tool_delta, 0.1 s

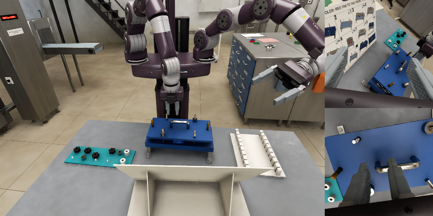R 28 455 712, 3 99 11, 99 -1 -14, 30. L 327 279 541, -89 40 -21, -34 -29 90, 94. Base. Camera 651, -2 52 85, 100 4 0

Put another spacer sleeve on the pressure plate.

R477437496501500507500 L500500500 B500500500
